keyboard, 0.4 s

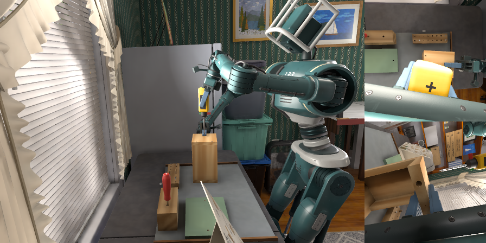R 96 395 1291, -8 0 -100, 0 -100 0, 15. L 86 201 1179, -36 93 10, 25 0 97, 42. Base. Camera 1351, -1 23 97, 100 4 0

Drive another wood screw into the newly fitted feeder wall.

R> x15 L> a72 f64 s13 e1 x10
